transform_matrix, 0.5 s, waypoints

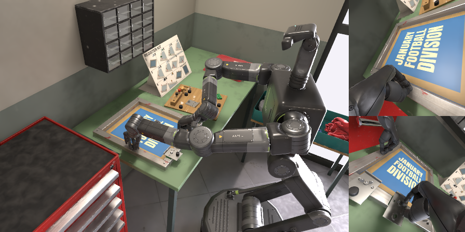R 435 -27 63, 0 0 -100, 94 -35 0, 8, tips 15 30 125, 15 63 126, 7 44 71, -10 41 64, -21 39 58. L 653 94 40, -7 15 -99, -49 86 16, 0, tips 12 -45 122, 21 -44 123, 5 -49 124, -12 -51 122, -28 -88 110. Base. Camera 336 986 975, 12 -78 -61, -98 -19 5
right matrix: 0.351 0.936 -0.001 0.435 0.936 -0.351 -0.002 -0.027 -0.002 0.000 -1.000 0.063; gripper: 0.008; thumb: 0.015 0.030 0.125; index: 0.015 0.063 0.126; middle: 0.007 0.044 0.071; ring: -0.010 0.041 0.064; little: -0.021 0.039 0.058
left matrix: -0.868 -0.491 -0.071 0.653 -0.496 0.855 0.147 0.094 -0.012 0.163 -0.987 0.040; gripper: 0.000; thumb: 0.012 -0.045 0.122; index: 0.021 -0.044 0.123; middle: 0.005 -0.049 0.124; ring: -0.012 -0.051 0.122; little: -0.028 -0.088 0.110
base: 0.000 0.000 0.000

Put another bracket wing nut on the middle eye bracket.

right matrix: 0.352 0.936 -0.003 0.436 0.936 -0.352 -0.002 -0.028 -0.003 -0.002 -1.000 0.069; middle: 0.007 0.044 0.074; ring: -0.010 0.040 0.065; little: -0.021 0.039 0.059
left matrix: -0.867 -0.491 -0.086 0.650 -0.499 0.853 0.152 0.100 -0.001 0.175 -0.985 0.021; gripper: 0.001; thumb: 0.021 -0.082 0.098; index: 0.019 -0.027 0.113; middle: 0.005 -0.038 0.118; little: -0.027 -0.087 0.110
